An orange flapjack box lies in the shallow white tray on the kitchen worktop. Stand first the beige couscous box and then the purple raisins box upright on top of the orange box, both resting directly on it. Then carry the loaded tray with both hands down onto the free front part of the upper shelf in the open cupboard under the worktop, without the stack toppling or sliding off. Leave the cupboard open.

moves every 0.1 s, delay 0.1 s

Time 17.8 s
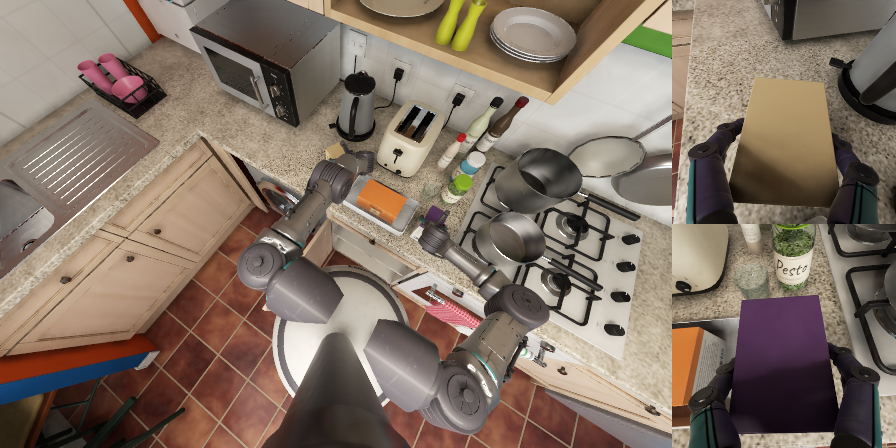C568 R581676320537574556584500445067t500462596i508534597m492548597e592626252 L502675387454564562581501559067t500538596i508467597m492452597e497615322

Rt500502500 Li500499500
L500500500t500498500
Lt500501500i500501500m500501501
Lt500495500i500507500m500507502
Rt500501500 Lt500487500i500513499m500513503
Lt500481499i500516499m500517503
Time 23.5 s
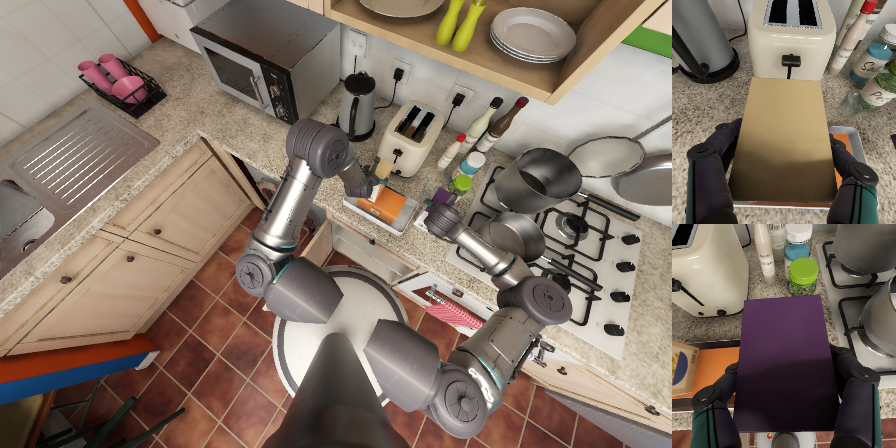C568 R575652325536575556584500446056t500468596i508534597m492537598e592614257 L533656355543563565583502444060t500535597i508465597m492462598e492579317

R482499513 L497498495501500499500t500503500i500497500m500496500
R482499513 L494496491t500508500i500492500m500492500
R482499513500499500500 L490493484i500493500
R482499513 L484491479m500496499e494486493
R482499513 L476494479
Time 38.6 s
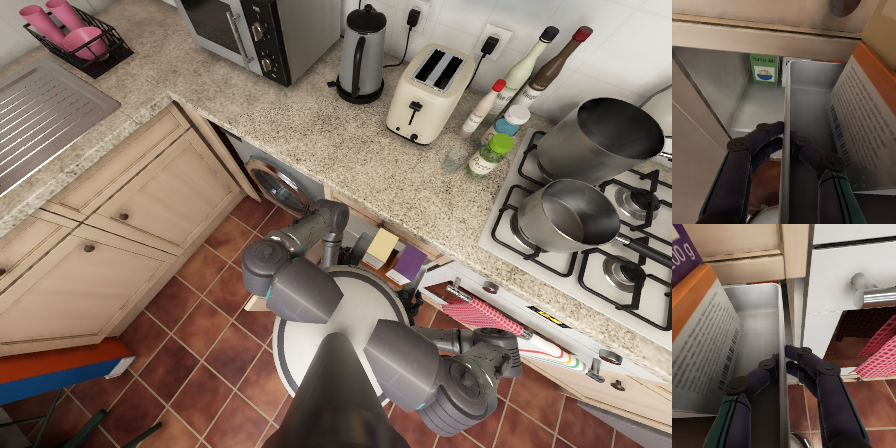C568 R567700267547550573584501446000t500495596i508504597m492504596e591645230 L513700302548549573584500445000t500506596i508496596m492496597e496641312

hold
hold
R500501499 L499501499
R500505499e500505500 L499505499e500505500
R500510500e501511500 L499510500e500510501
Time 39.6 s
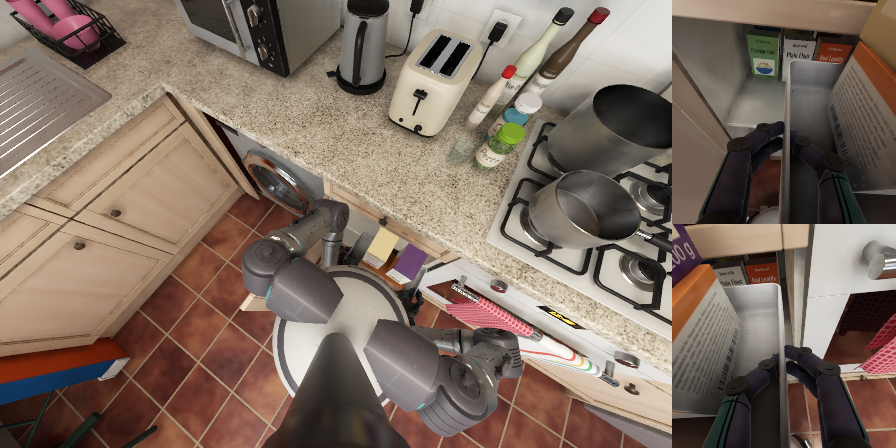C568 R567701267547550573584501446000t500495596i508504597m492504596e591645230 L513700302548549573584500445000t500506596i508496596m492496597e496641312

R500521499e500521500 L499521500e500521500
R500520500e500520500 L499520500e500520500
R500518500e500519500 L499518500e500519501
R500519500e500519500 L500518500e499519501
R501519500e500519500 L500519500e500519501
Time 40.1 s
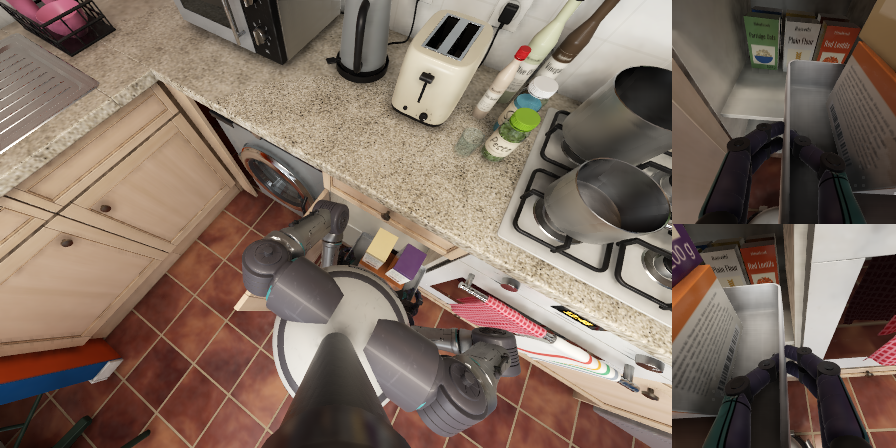C568 R567701267547550573584501446000t500495596i508504597m492504596e590647230 L513701302548549573584500445000t500506596i508496596m492496597e496643311

R500519500e500520500 L499520500e500520500
R500519500e500520500 L499519500e500520501
R500520500e500520500 L499519500e500520501
R500519500e501520500 L500519500e500520501
R500519499e501520500 L500520500e500520501
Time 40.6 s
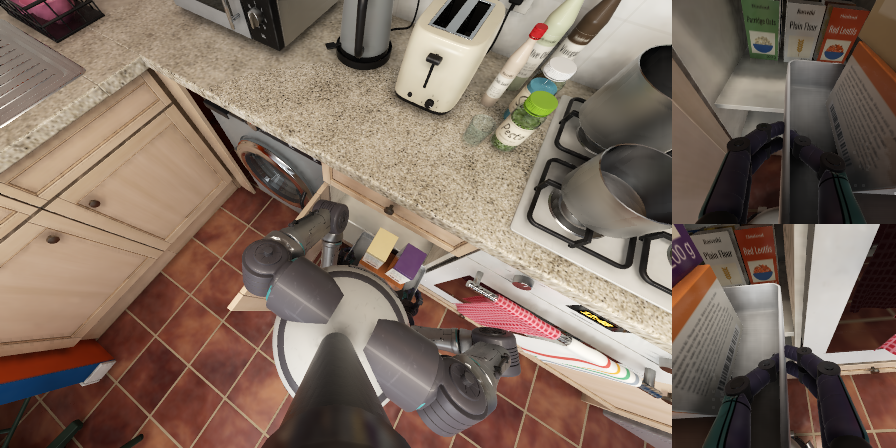C568 R567702267547550573584501446000t500495596i508504597m492504596e590646231 L513701302548549573584500445000t500506596i508496596m492496597e496642311

R500520499e500520500 L499520500e500521500
R500519500e500520499 L499519500e500519500
R500519500e500519499 L499518500e500519500
R500519500e500519500 L499519500e500519500
R500519500e501519500 L499519500e500519500
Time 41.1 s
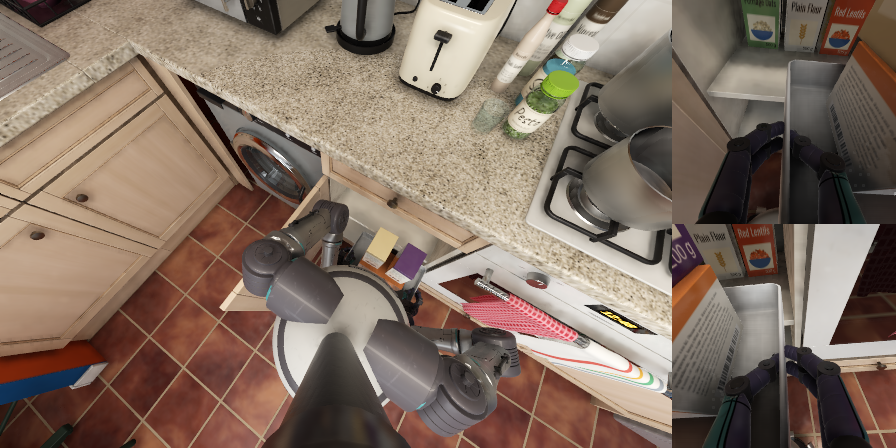C568 R567702267547550573584501446000t500495596i508504597m492504596e590647230 L513702302548549573584500445000t500506596i508496596m492496597e496643311

R501518500e501519500 L500518500e500519501
R501519499e501519500 L500518500e500520501
R500519499e500520500 L499519500e500520501
R500519500e500520500 L499519500i500511494m500514492e500520500
R500518500e501519499 L499518500e500519501
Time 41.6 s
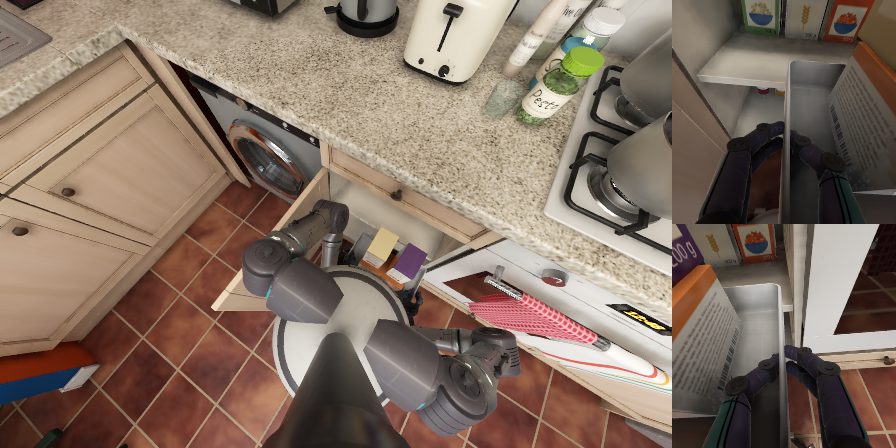C568 R567702267547550573584501446000t500495596i508504597m492504596e590647231 L513701302548549573584500445000t500506596i508496596m492496597e496643311

R500515500e502518499 L499515500e500518502
R500511499e503514499 L500511500e501514503
R500506499e502509500 L500506500e500508501
hold
hold
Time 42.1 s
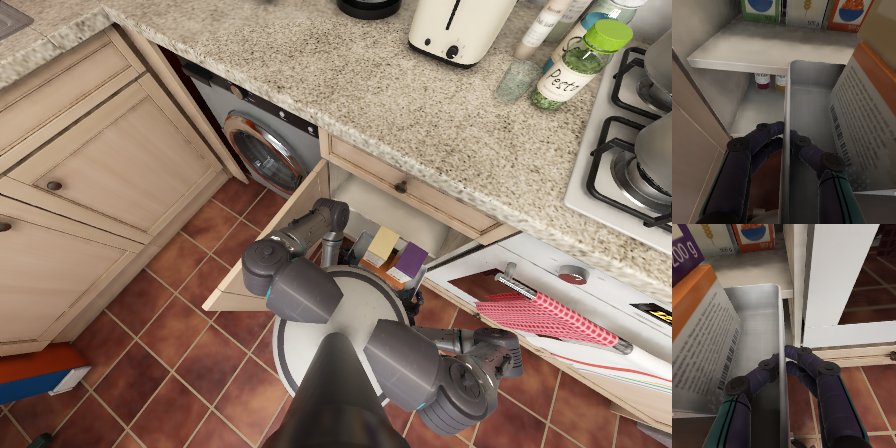C568 R567700267547550573584501446000t500495596i508504597m492504596e591645230 L513699302548549573584500445000t500505596i508496596m492496597e496641312

hold
R500500500
hold
R500499501 L499499501
R500498505 L499498505501500500500
R501496511501500499500 L500496512
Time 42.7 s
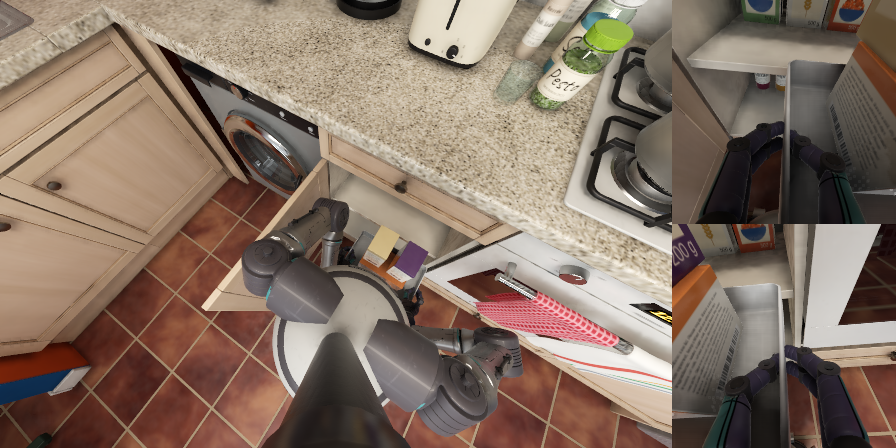C568 R567700268547550573584501446000t500495596i508504597m492504596e591645231 L513699303548549573584500445000t500505596i508496596m492496597e496640313

R501493521502500499500 L501493522501500499500
R503491532 L502491531501500499500
R506491540 L505491540
R510493545 L510494546
R515497547 L514498547
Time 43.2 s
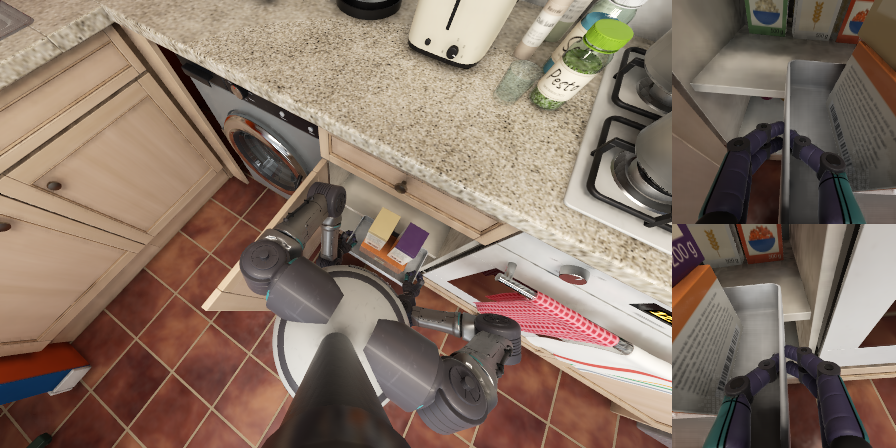C568 R569696284547548574584501446000t500495596i508504597m492504596e591642237 L515696319548548573584500445000t500505596i508496596m492496597e494632319

R518501547 L517500546
R519502546 L519501546
R520502545 L520502546
R520502545 L520502545
R519502546 L518502545
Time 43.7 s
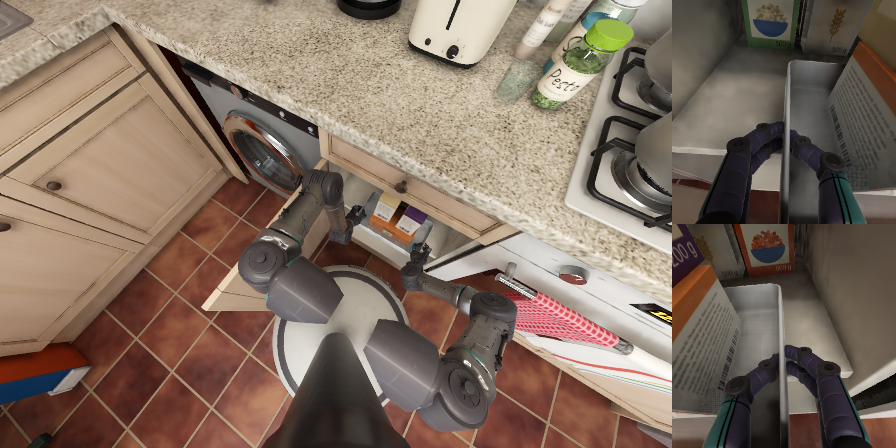C568 R579698309547548574584501446000t500495596i508504597m492504596e588638249 L525697344548548573584500445000t500505596i508496596m492496597e492623323

R516501546 L515502546
R512502544 L512503543
R508504537501500499500 L508505536
R504507527 L504507526
R502508514 L502507513
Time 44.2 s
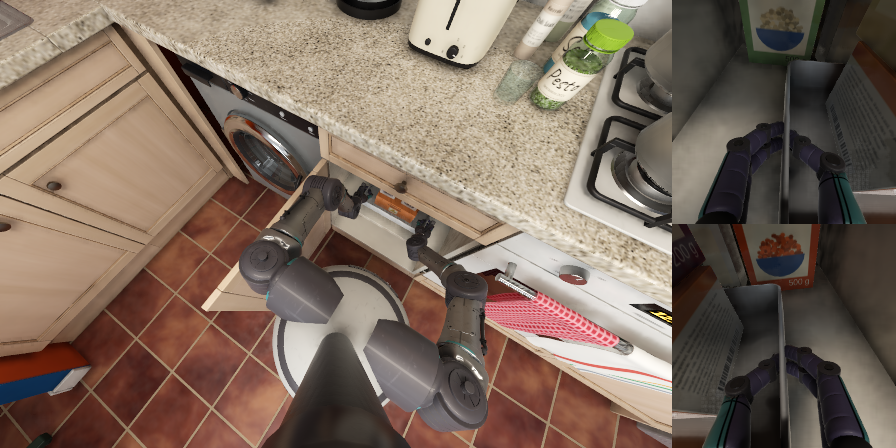C568 R586700332547548574584501446000t500495596i508504597m492504596e576640260 L532700367548548573584500445000t500505596i508496596m492496597e491628322

R500507504 L500507504
hold
R499501499
hold
hold
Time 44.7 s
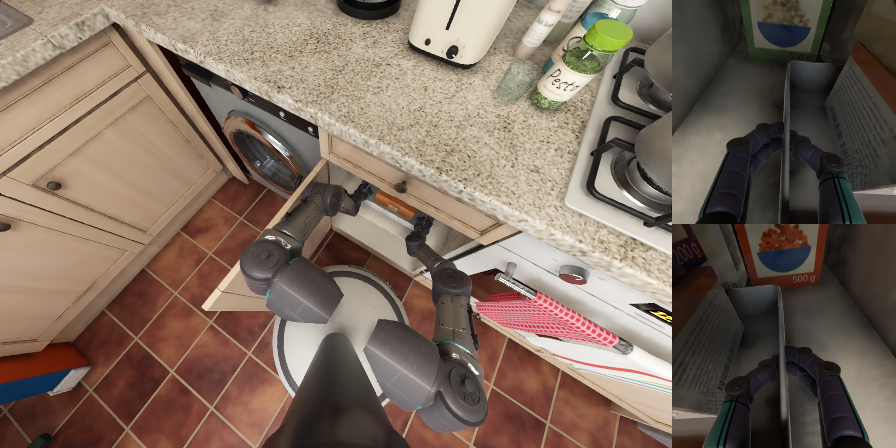C568 R586702334547548574584501446000t500495596i508504597m492504596e570643263 L532702369548549573584500445000t500505596i508496596m492496597e491633320

R500502500500500500500t500514492i500490495m500492496 L500502500501500500500t500488493i500508496m500510495
R500502500499500500500t500503498i500498499m500498499 L500502500500500500500t500497499i500502499m500502499
R500501499499500500500t500499500i500501500m500501500 L500502500499500500500t500501500i500499500m500499500
R500501499499500501500 L500502500499500501500
Rt500499500i500501500m500501500 L500502500499500501500t500501500i500499500m500499500
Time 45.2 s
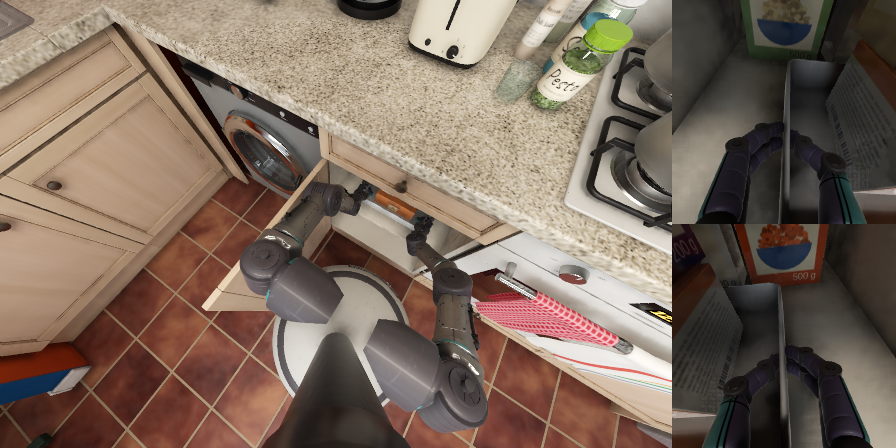C568 R587702334546551572584501446001t500493597i508506597m492506597e570642263 L532702369547551572584500445001t500507596i508495597m492495597e491632320

R499501500499500500500 L500501499i500499500m500499500
R498499498t500497500i500504500m500503500 L499499498500500500500t500503500i500496500m500496500
R497496496t500493500i500506500m500507500 L497495496t500507499i500493500m500492500
R496490492t500490500i500509500m500510500 L495490492t500510500i500490500m500489500
R493485489t500489499i500511499m500512500e521490491 L493486489t500512500i500488500m500488500
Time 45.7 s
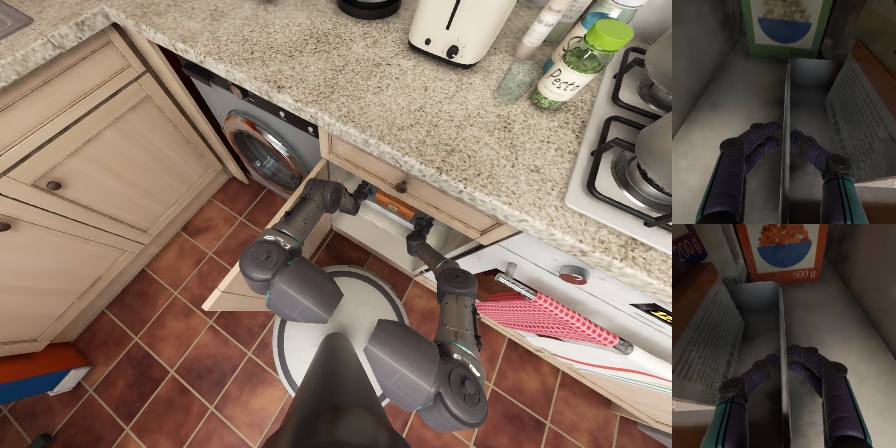C568 R585700332546552572584500446013t500488597i508511597m492512597e574640262 L531700367546552572584500445013t500513596i508489597m492489597e491628322

R491483484501500500500t500489499i500512499m500513500 L491483485t500512500i500487500m500487500
R489482480t500488500i500512500m500513500 L489482480501500499500t500512500i500487500m500487500e499476507
R485484473503500498500t500488500i500513500m500513500 L486484473503500498500t500512500i500487500m500487500
R483486466505500497500t500488500i500513500m500512500 L483486466504500497500t500512500i500487500m500488500
R481487462505500497500t500490500i500511500m500510500 L481487462505500496500i500490500m500491500
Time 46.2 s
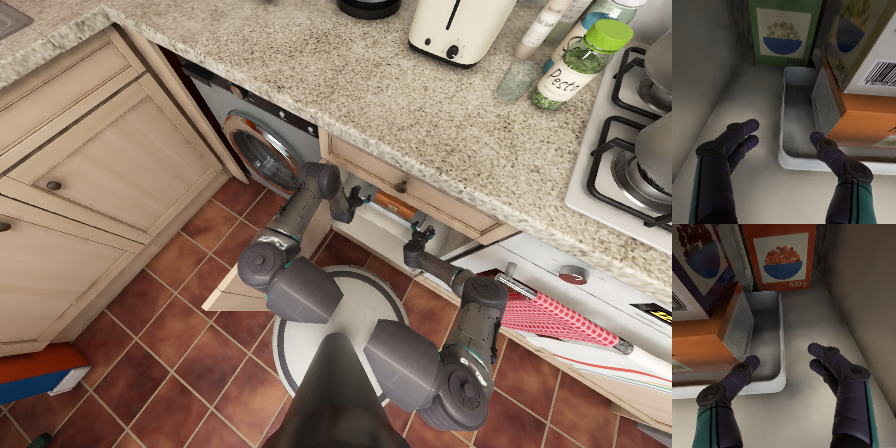C568 R578692319548547574584500446047t500471596i508528597m492530597e585635255 L524692355548548574584500445048t500531596i508471597m492471597e489618326

R480488461505500497500m500506500 L481488461506500496500
R482489462505500497500 L482489463506500497500
R484490466505500497500 L484490466505500497500
R486491472504500497500 L486491472504500497500
R489493479503500498500 L489493478503500498500
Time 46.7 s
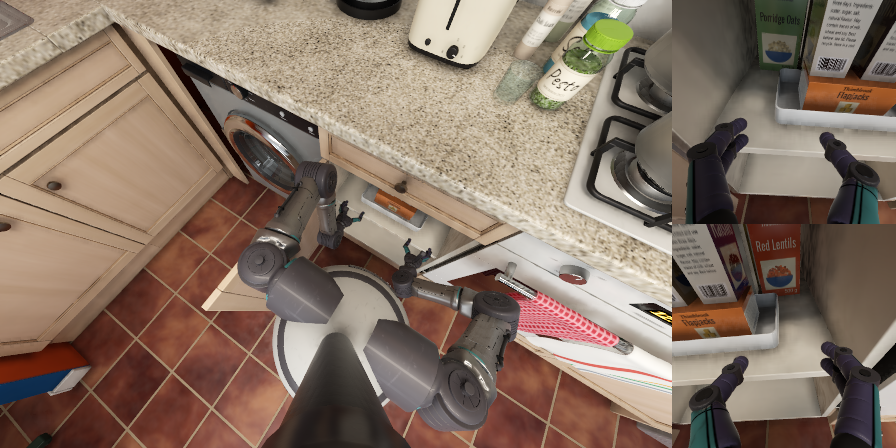C568 R569686300550538578584500446060t500465596i508535597m492535597e589637248 L515686336551537578584500445059t500535596i508465597m492465597e488620326

R493496486502500499500 L493496485502500499500
R496498491502500499500 L496498491501500499500
R498499496
R499499499
L500499500
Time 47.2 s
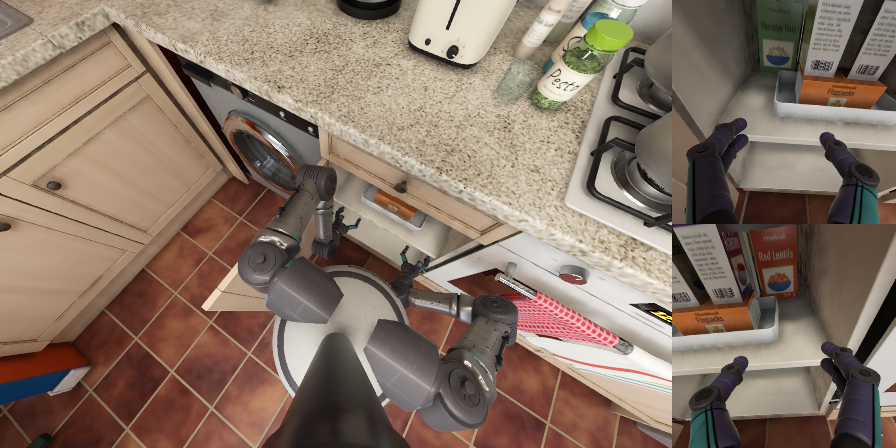C568 R567684296551535579584501446060t500464596i508535597m492535597e589638247 L513685331551535578584500445059t500535596i508465597m492465597e488621325

hold
L500500500
hold
hold
hold
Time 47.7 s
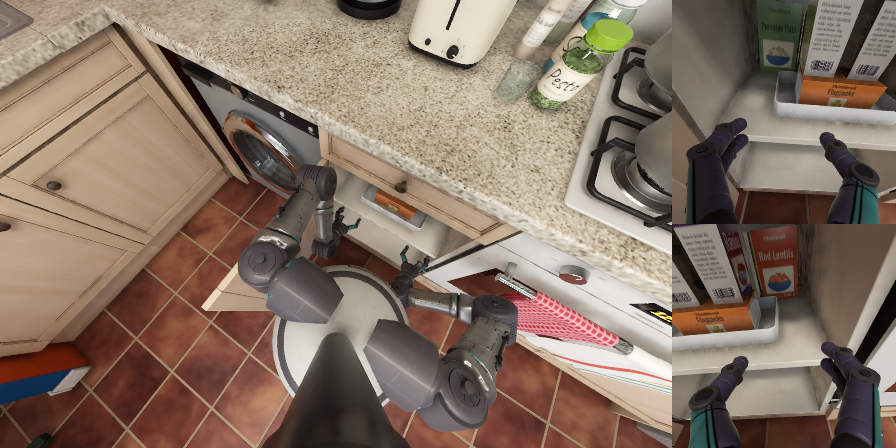C568 R567684296551535579584501446060t500464596i508535597m492535597e589638247 L513684331551535578584500445059t500535596i508465597m492465597e488621326

hold
hold
hold
hold
hold
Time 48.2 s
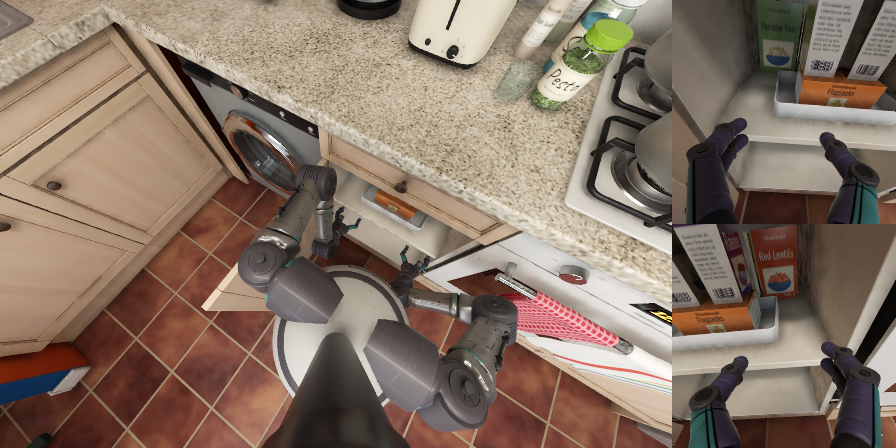C568 R567684296551535579584501446060t500464596i508535597m492535597e589638247 L513685331551535578584500445059t500535596i508465597m492465597e488621326

done
